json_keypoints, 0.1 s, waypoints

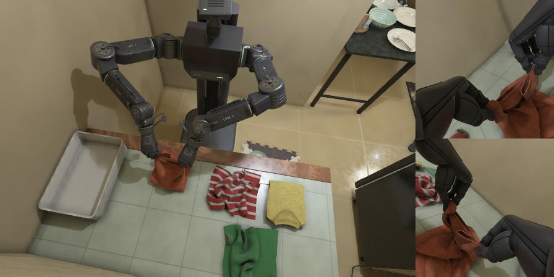R 570 -165 996, 7 15 -99, 97 20 10, 0, tips 12 33 105, 15 45 106, 3 43 106, -11 38 102, -24 40 92. L 591 -51 996, 6 -16 -98, -96 28 -10, 0, tips 13 -31 105, 18 -43 106, 4 -42 105, -10 -39 102, -24 -40 92. Base. Camera 934 88 1909, -46 -5 -89, -15 99 2
{"right": {"points": [561.5, -183.5, 1113.8, 560.4, -167.2, 994.5, 579.9, -163.1, 996.6], "thumb": [12.1, 32.6, 105.1], "index": [15.0, 44.6, 106.0], "middle": [2.7, 42.6, 105.6], "ring": [-10.9, 38.3, 101.7], "little": [-23.6, 40.1, 92.1]}, "left": {"points": [583.6, -31.6, 1114.4, 581.3, -48.5, 995.2, 600.4, -54.0, 997.2], "thumb": [12.6, -31.4, 104.5], "index": [18.0, -43.5, 105.9], "middle": [4.0, -41.9, 105.4], "ring": [-10.3, -38.5, 102.3], "little": [-23.6, -39.8, 91.7]}, "base": [0.0, 0.0, 0.000]}

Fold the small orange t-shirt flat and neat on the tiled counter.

{"right": {"points": [564.8, -183.4, 1112.9, 562.3, -167.3, 993.6, 581.8, -163.3, 995.4], "thumb": [15.3, 55.2, 95.4], "index": [16.1, 30.1, 100.1], "middle": [3.8, 36.2, 102.1], "ring": [-10.8, 39.1, 102.6], "little": [-23.4, 40.9, 92.1]}, "left": {"points": [587.2, -32.3, 1113.6, 583.2, -48.5, 994.4, 602.7, -54.1, 996.2], "thumb": [18.4, -69.9, 80.0], "index": [15.1, -18.6, 92.6], "middle": [4.2, -30.4, 99.0], "ring": [-10.3, -38.4, 102.3], "little": [-23.5, -39.8, 91.7]}, "base": [-11.0, 0.8, 0.000]}
